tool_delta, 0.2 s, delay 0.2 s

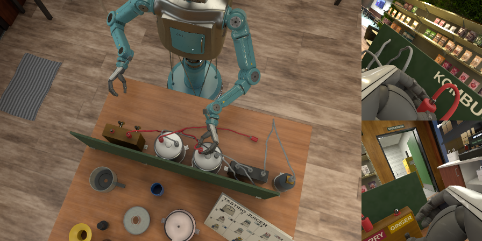R -396 1416 654, 33 40 -86, -90 -14 -41, 31, tips 15 24 124, 21 70 125, 4 70 126. L 36 1404 328, -71 19 -68, -69 5 73, 17, tips 17 -31 124, 22 -63 126, 3 -63 125. Base. Camera 2409, -5 94 32, 100 5 0

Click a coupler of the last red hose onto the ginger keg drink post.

R500500500500500500499t500500500i500501500m500500499 L481506505501494510485t506451470i497536481m502519491 B500500500
